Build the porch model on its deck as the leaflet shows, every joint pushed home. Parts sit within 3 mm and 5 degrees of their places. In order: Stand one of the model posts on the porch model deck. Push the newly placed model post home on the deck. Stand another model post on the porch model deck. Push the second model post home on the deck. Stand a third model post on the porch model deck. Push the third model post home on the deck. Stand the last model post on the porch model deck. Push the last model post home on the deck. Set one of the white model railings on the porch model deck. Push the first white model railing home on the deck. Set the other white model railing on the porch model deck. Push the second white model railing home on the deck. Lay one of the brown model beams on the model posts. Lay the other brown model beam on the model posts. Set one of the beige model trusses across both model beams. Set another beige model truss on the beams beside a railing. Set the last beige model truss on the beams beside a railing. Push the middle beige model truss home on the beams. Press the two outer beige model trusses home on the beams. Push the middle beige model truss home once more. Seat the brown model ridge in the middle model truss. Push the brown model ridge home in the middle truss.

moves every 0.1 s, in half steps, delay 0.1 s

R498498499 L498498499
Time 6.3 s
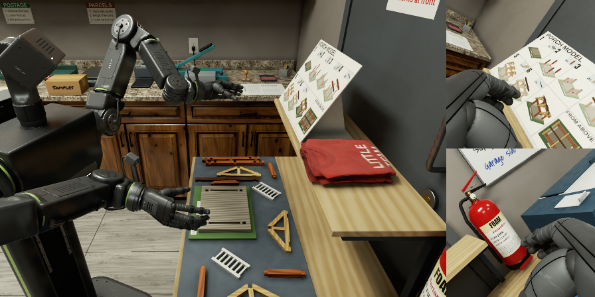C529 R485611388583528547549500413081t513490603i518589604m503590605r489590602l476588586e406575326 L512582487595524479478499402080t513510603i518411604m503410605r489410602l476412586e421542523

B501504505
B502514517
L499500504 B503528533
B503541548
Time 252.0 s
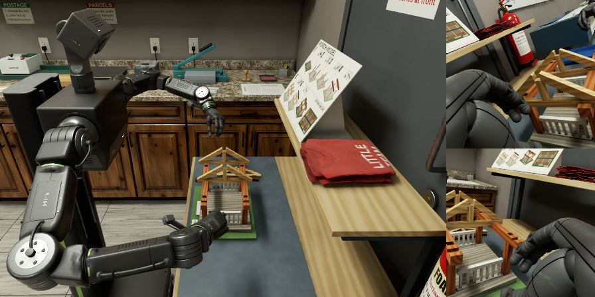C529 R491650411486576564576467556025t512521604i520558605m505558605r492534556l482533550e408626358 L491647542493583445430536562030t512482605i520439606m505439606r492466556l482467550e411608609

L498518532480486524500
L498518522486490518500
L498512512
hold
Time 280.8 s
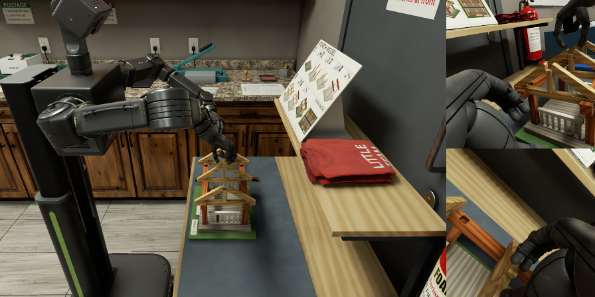C529 R501641480500600500600500502028t512519604i520559605m505560605r491534555l482533550e470565411 L490651546486576436422532554033t512484605i520437606m505438605r492466556l482467550e417592608

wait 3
L498498494
R498500496 L498498492
hold
hold
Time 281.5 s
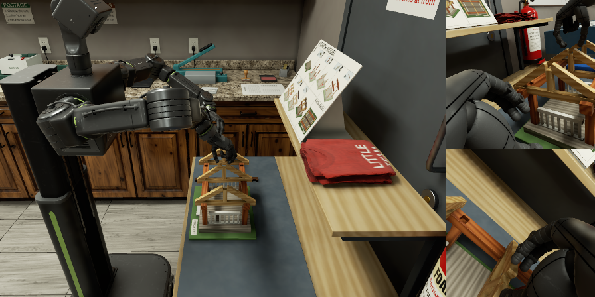C529 R501641480500600500600500502028t512519604i520559605m505560605r491534555l482533550e470565411 L490651546486576436422531554033t512484605i520437606m505438605r492466556l482467550e417592608

hold
hold
R500506498
R500512498
R500516496500502498500
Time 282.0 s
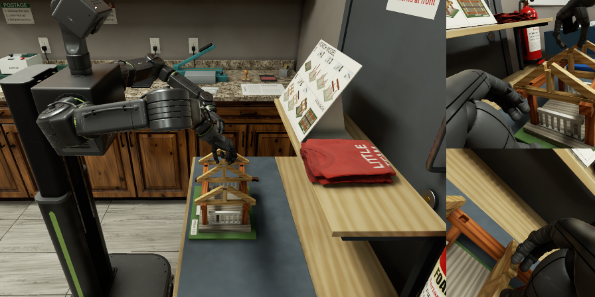C529 R501642480500600500600500502028t512519604i520559605m505560605r491534555l482533550e470565411 L490651545486576436422531554033t512484605i520437606m505438605r492466556l482467550e417592608

R498514496
R498510494
R498508494 L498498498
Rm500499500
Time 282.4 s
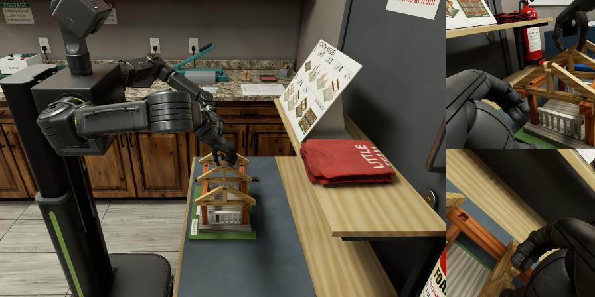C529 R502644480501600500600499501028t512519604i520559605m505560605r491534555l482533550e470567411 L490651546486576436422532554033t512484605i520437606m505438605r492466556l482467550e417592608

R496506494
hold
R496504494m500499501
hold
